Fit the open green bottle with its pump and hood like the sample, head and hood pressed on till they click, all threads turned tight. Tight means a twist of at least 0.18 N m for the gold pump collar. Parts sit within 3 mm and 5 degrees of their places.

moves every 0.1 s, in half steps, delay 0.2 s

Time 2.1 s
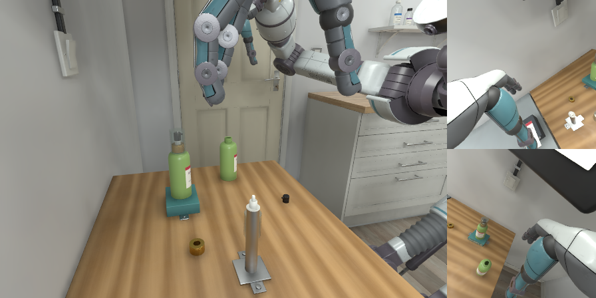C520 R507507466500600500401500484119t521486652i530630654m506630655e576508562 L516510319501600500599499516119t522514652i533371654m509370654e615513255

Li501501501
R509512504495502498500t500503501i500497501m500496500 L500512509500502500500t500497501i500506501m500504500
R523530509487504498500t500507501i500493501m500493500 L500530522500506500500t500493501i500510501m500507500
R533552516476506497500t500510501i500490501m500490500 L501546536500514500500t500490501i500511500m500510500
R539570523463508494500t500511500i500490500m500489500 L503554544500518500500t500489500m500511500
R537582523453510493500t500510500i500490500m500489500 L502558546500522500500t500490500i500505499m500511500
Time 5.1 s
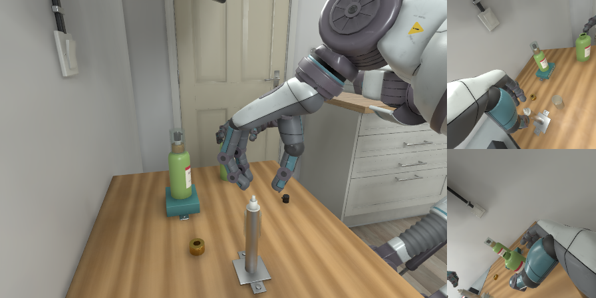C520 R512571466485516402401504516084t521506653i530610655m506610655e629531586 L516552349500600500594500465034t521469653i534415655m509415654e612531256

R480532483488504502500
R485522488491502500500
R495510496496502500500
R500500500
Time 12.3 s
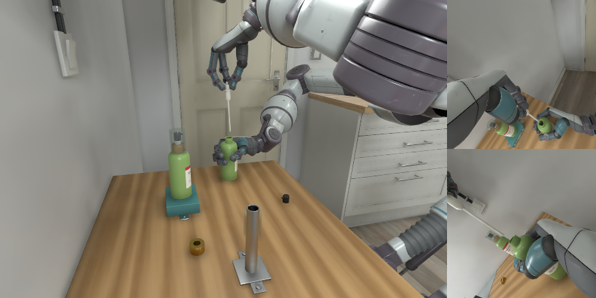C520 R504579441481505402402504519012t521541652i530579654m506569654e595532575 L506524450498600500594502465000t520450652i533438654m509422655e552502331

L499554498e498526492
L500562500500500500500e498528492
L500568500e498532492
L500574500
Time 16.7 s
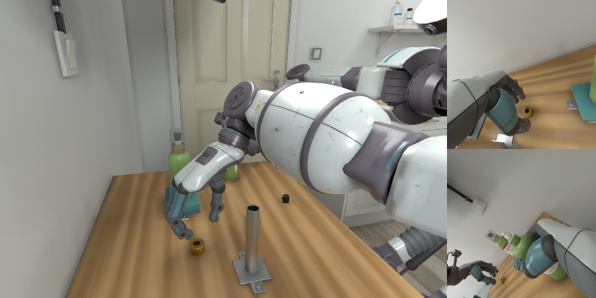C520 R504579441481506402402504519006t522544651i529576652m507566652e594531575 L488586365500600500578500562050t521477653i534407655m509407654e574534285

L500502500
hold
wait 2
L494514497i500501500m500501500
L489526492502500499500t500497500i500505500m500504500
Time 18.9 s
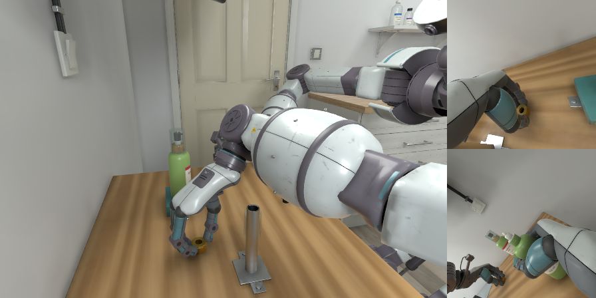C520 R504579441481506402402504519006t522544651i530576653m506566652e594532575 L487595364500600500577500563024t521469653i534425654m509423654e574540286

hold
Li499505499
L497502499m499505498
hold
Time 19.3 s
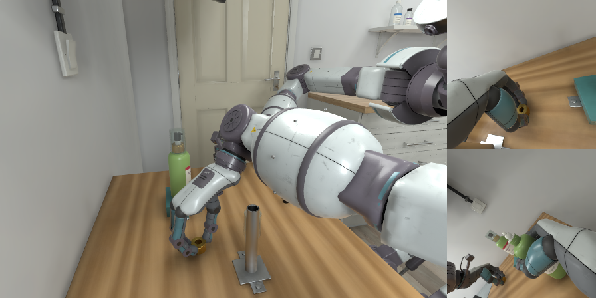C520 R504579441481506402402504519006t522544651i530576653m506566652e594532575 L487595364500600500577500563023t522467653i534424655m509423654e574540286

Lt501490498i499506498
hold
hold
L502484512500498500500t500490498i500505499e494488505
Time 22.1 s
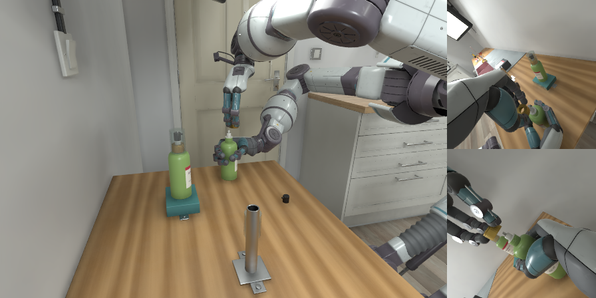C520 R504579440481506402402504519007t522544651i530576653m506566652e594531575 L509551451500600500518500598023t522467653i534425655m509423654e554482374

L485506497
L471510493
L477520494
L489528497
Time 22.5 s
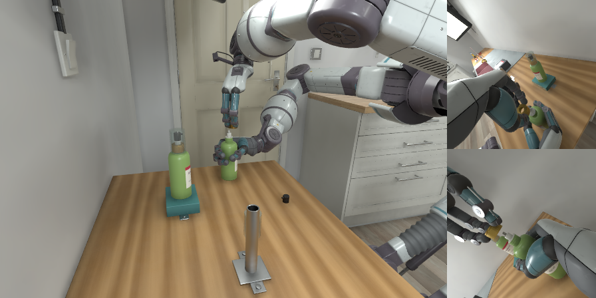C520 R504579441481506402402504519007t522544651i530576653m506566652e594531575 L507552450500600500518500598023t522467653i534425655m509423654e554483373

L499532498
L500530500
L498528501
L498524501500504500500e492524493
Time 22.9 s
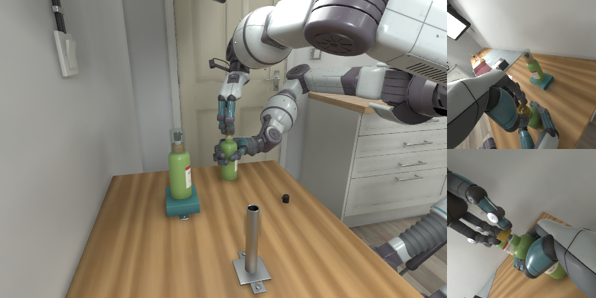C520 R504579441481506402402504519007t522544651i530576653m506566652e594531575 L505558449500600500518500598023t522467653i534425655m509423654e553486373

L498514501500526500500e490526476
L497506499500554500500e497502459
L498504501500584500500e501490434
L498504501500606500500
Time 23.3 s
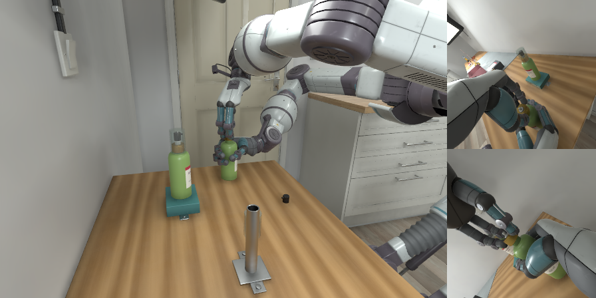C520 R504579441481506402402504519007t522544651i530576653m506566652e594532575 L505561450500600500526500597022t522467653i534425655m509424654e551491371

L498504501500616500500e501514389
L498504501500618500500
L498504501502616499500e510528377
L500504500502612499500
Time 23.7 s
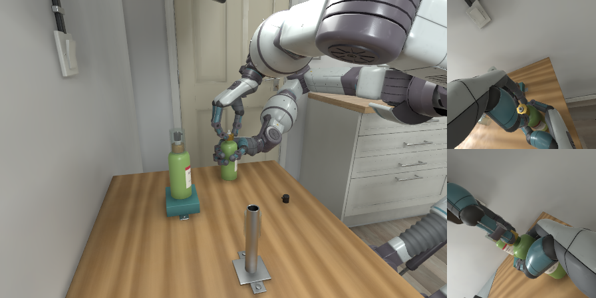C520 R504579441481506402402504519006t522544651i530576653m506566652e594531575 L505561450500600499589500546022t522467653i534425655m509424654e551490354

L500502500503602501500e516536397
L500504500504594500500t500486496
L500504500504588498500e511546431
L500504500502580499500
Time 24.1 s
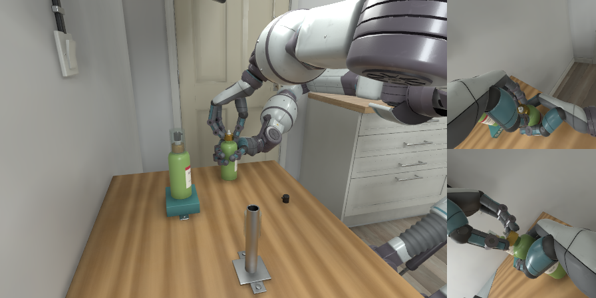C520 R504579440481506402402504519006t522544651i530576653m506566652e594532575 L505561450500600498595500469022t522467653i534425655m509424654e553496331

L498502501502574499500
L498502501502574499500
L499504498501574497500e494556492
L499504498501574497500
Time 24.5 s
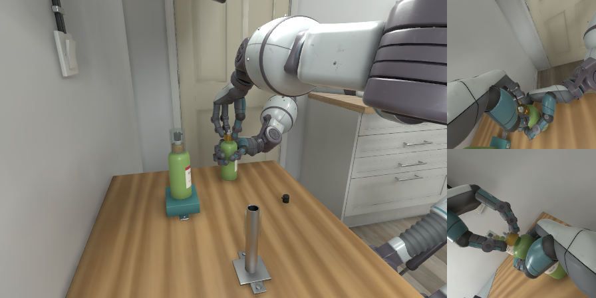C520 R504579440481506402402504519006t522544651i530576653m506566652e594531575 L505561451499600499567500426022t522467653i534425655m509424654e555505321

L498502501501572497500t500488497i499505498m500505497
L498502501501570497500t500495499i499502499m500502499e484552531
L500502500501566497500t500501500i500500501m500500501
L500502500500544500500i500499500m500499500
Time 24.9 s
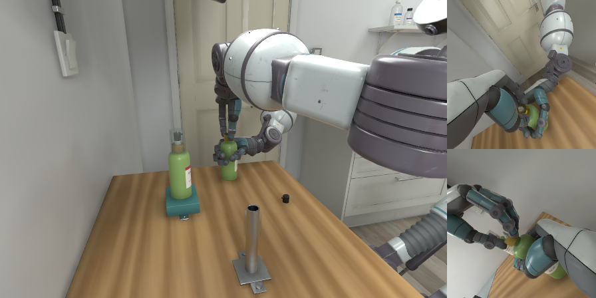C520 R504579440481506402402504519006t522544651i530576653m506566652e594532575 L505562450499600500513500401023t522467653i534425654m509424654e553518322

L498502501500518500500t500501500
Rt501522492m500496499 L500502500499504498500m500499500
Lt500502500i500498500m500498500
L498500501t499506500i500493500m500492500
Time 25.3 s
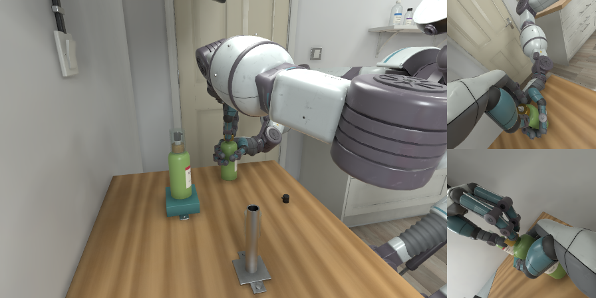C520 R504579440481506402402504519006t522544651i530576653m506566652e594531575 L505562450500600500487500401026t522469653i534423655m509422654e551524327

L498500501t499507500i500489500m500488500
Lt499504500i499492500m500492500
L500500500500498500500t500500501m500497500
Rm500494498 L499500498500476500500t500498500
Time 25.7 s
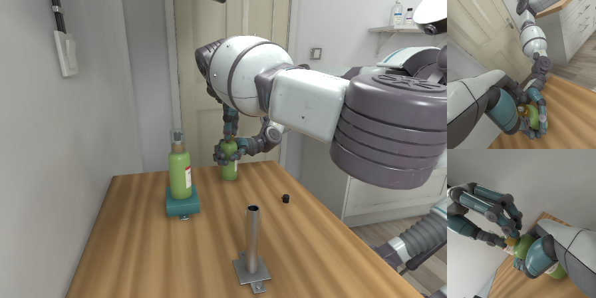C520 R504579440481506402402504519006t522545651i530576653m506567653e594531575 L505562450500600500487500401041t521475653i534414655m509413654e550524327

L498500496500450500500t500497500e514462463
L500498496500436500500
L501498497501432502500
L501500502501430502500e517434477
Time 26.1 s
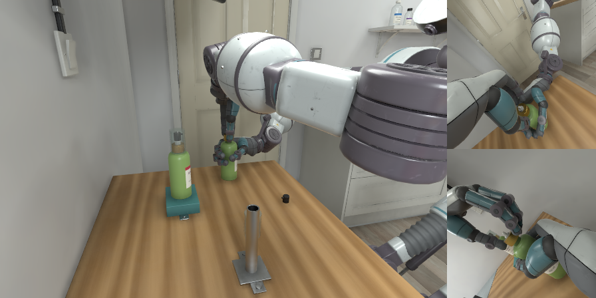C520 R504579440481506402402504519006t522545651i530576653m506567653e594531575 L505562450500600500511499401041t521473653i533412655m509412654e552520324

L499500503501430502500e511444492
L500500500501430502500e501490502
L500502500500430500500e493510513
L498500501501426502500
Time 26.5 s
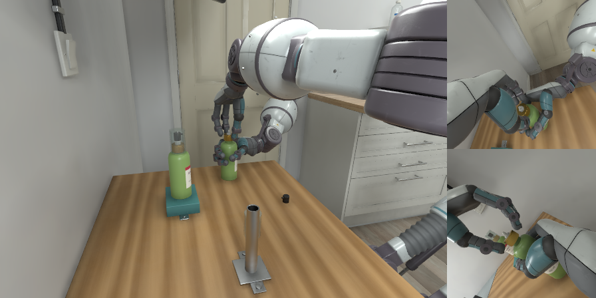C520 R504579440481505402402504519006t522545651i530576653m506567653e594532575 L505562450500600499559499419040t521472653i533412655m509412654e555508319

L499500503501418502500
L499498503498412501500e488454563
L501502502498404501500
L498500501498396501500e482464600
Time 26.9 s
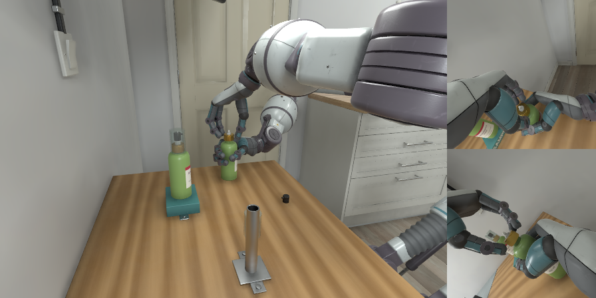C520 R504579440481506402402504519006t522545651i530576653m506567653e594532575 L505562450501600501594500465040t521472653i533412655m509412654e553507324

L498502501498388501500e483472613
L499500503497384499500e493450628
L502500504496384500500t500497500i500504500m500504500e501446631
L499496503496384500500t500496500i500505500m500505500e501474622
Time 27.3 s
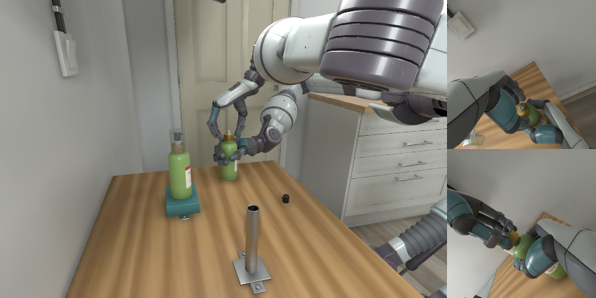C520 R504579440481506402402504519006t522545651i530576653m506567653e594532575 L505562450501600502591498541040t521472653i533412655m509412654e550499343

L500500500496396500500t500496500i500505500m500505500
L500502500496418497500t500496500i500505500m500505500e502498578
Rt501521493i499487496m500494497 L500502500496448497500t500496500i500505500m500505500e508484550
L500498500497478499500t500496500i500505500m500505500
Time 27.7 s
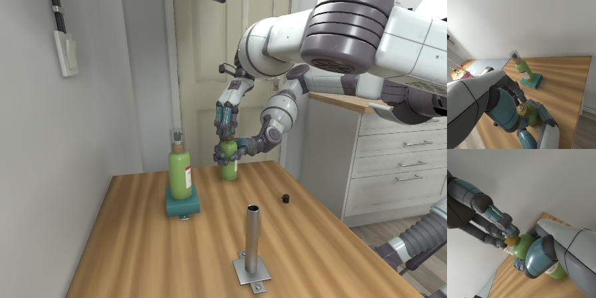C520 R504579440481505402402504519006t522545651i530576653m506567653e594532575 L505562450499600501534499594031t522468653i533417655m509417654e549495366

L500500500t500501500i500503500m500505500
Lt500497499i500502499m500501499
L500500500500516500500t501489497i499505498m500503498
L501502502500542500500t501482496i499507498m500506497
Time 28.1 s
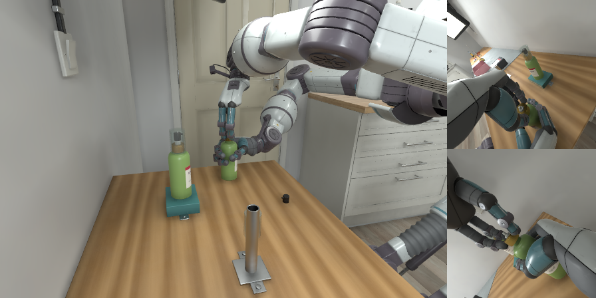C520 R504579440481506402402504519006t522544651i530576652m506566652e594532575 L505561450500600500518500598026t521468653i534421655m509421655e550493373

L500500500500572500500t501482495i499509497m500507497e506474447
L499500498500598500500e505482419
L499500498500614500500t501484496m499508497
L499500498502618499500e503518381
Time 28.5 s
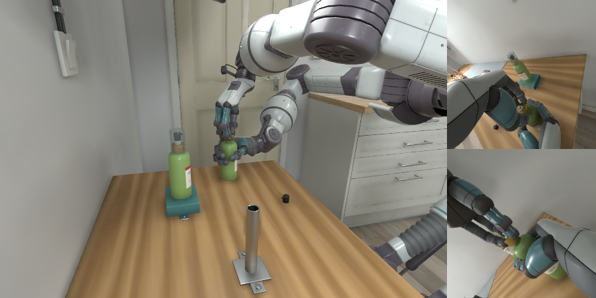C520 R504579440481506402402504519006t522544651i530576652m506566652e594532575 L505562450500600500555500584023t522464653i534421654m509421654e551490367

L499500498502616499500
L499500498503612501500e514532375
L499500498503606501500
L499500498502596499500e515542404
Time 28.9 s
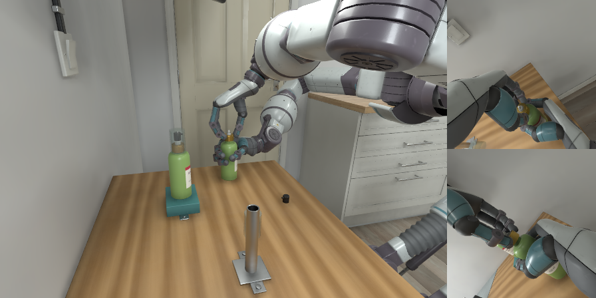C520 R504579440481506402402504519006t522544651i530576652m506566652e594531575 L505562450501600499599500513023t522465653i534422654m508422654e552492344

L499500498504590498500e514542423
L500500500504582498500
L499500498504576498500
L497500499504574498500e501546472
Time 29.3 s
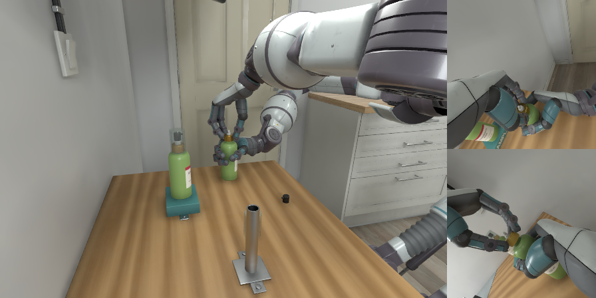C520 R504579440481506402402504519006t522544651i530575652m506566652e594531575 L505562450500600498584499446023t522464653i534422654m508422654e555499325

L497500499502572499500
L498500501502572499500
L498500501501572497500
L498500501501572497500t501491498i499505499m500504499
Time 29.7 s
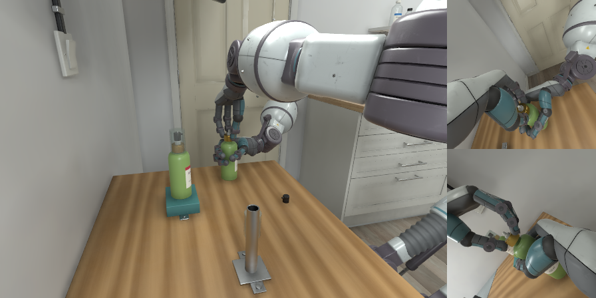C520 R504579440481506402402504519006t522544651i530575652m506566652e594532575 L505562450499600499543500410023t522464653i534422654m508422654e555509319

L498500501501568497500t500499500i500501500m500501500e481548542
L498500501501554497500t500501500i500499500m500499500
L501500502499528498500
Li500499500m500499500
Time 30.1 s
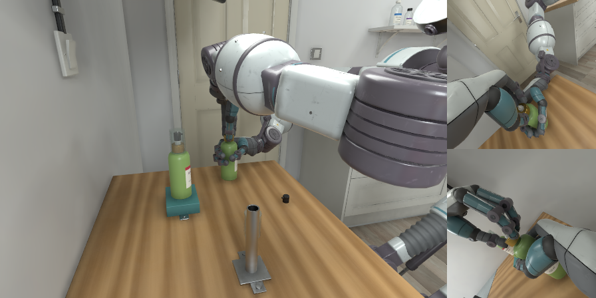C520 R504579440481506402402504519006t522544651i530575652m506566652e594532575 L505562450499600500499500400024t522465653i534421654m508421654e552522324

Rt500521493 Lt500500499i500499500m500498500
Lt500504500i500496500m500495500
Lt500506500i500493500m500492500
hold
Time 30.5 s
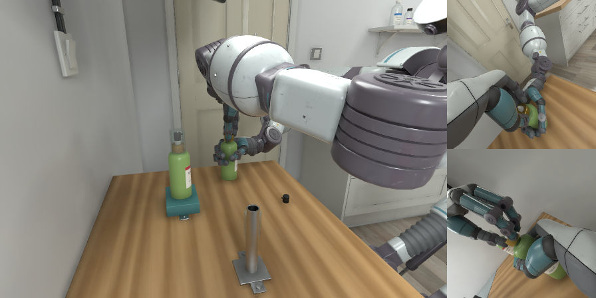C520 R504579440481506402402504519006t522544651i530575652m506566652e594531575 L505562450500600500486500401028t522467653i534419654m508419654e550524327

L497500499500496500500t500502500m501497500
L497502499500474500500
L500502500500448500500e514464463
L500500500500434500500
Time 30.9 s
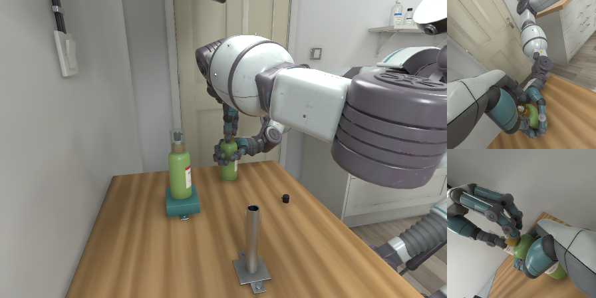C520 R504579440481506402402504519006t522544651i530575652m506566652e594531575 L505562450500600500490500401040t522472653i534413654m509412654e551524327

L500498500501430502500
L500500500501430502500e517434477
L500500500503430501500e512448489
L500500500503430501500e501492502
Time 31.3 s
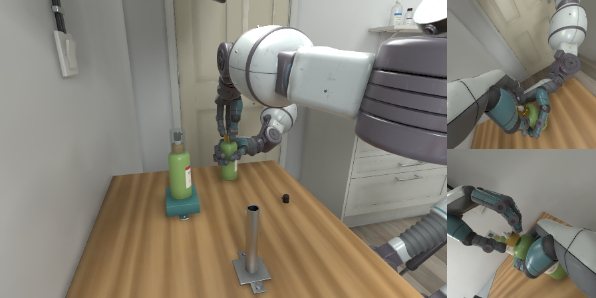C520 R504579440481506402402504519006t521544651i530575652m506566652e594532575 L505562450500600499537499407040t522472653i534413654m509412654e554514320

L500502500500430500500e494504514
L498500501500426500500
L499502503499418503500
L499500503499410503500e487458566
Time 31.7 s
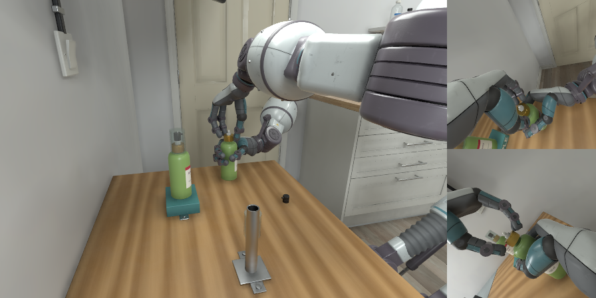C520 R504579440481506402402504519006t521544651i530575652m506566652e594531575 L505562450501600500574499433040t522472653i534413654m509412654e554509320

L501500502498402501500
L498500501498394501500e481466602
L498500501498388501500
L499502503497386499500t500499500e493452628
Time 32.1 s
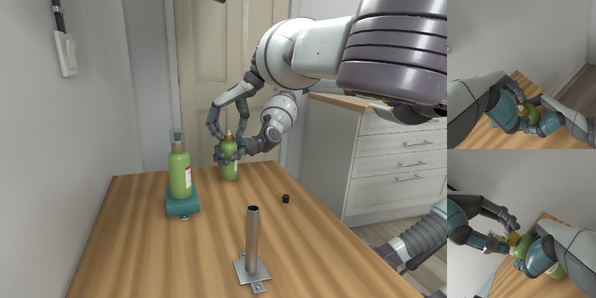C520 R504579440481506402402504519006t521544651i530575652m506566652e594532575 L505562450501600501600499503040t522472653i534413654m509412654e552502332

L501502502497384499500t500495500i499504500m500504500e503442630
L498496501496382500500i499505500m500505500e501476622
L500500500495398498500t500496500i500505500m500505500
L498500501496420497500t500496500i500505500m500505500e502500573
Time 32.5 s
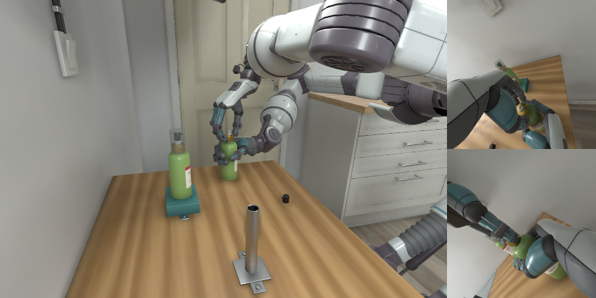C520 R504579440481505402402504519006t521544651i530576652m506566652e594532575 L505562450500600502564499577035t522470653i534415655m509414654e550493357

L500502500497452499500i500505500m500505500e508482545
L500498500497480499500t500501500i500505500m500505500
L500500500t500499500i500501500m500501500
Lt501492498i499502499m499503498
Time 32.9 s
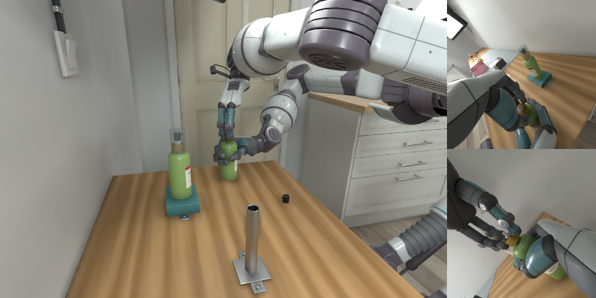C520 R504579440481506402402504519006t521544651i530575652m506566652e594531575 L505562450500600500519500598027t521467653i534421655m509420655e550493372

L500500500500520500500t501484496i499505498m499505497
L500500500500546500500t502481495i499507498m499507497
L500500500500576500500t501483496i499508498
L499500498500600500500m500507498
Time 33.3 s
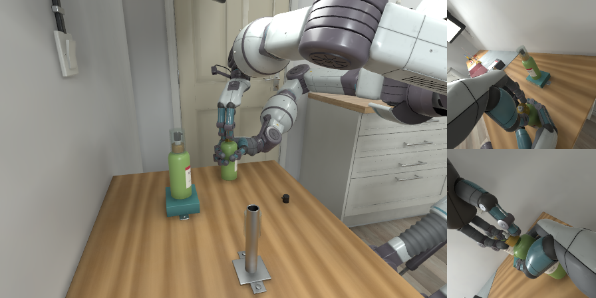C520 R504579440481506402402504519006t521544651i530575652m506566652e594531575 L505562450500600500528500596024t522465653i533421654m509421654e550493372

L499500498500614500500i499509498
L499500498503616501500e505518376
L499500498503616501500
L499500498502614499500e515530377
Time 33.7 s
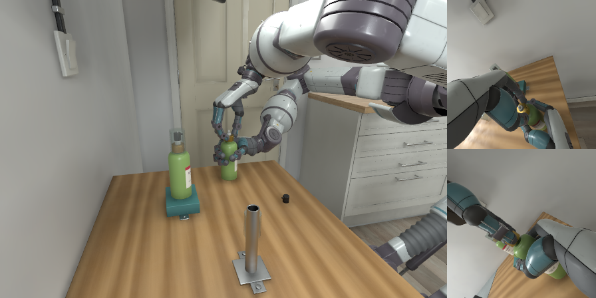C520 R504579440481506402402504519006t521544651i530575652m506566652e594531575 L505562450501600499586500551023t522464653i534422655m509421654e551490356

L499500498502606499500
L500500500503594501500e514540411
L499500498504588500500
L499500498504582498500e511544443
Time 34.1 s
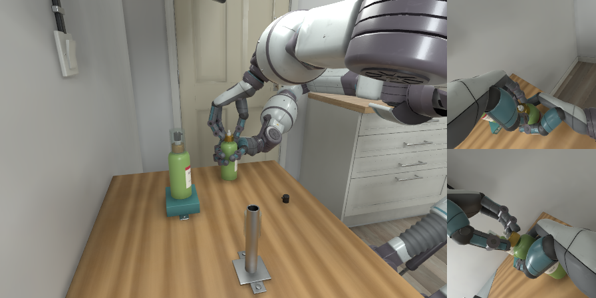C520 R504579440481506402402504519006t521544651i530575652m506566652e594532575 L505562450500600498596500473023t522464653i534422655m509421654e553496332

L497500499504576498500
L498500501502574499500
L498500501501572497500
L497500499501572497500e490556503
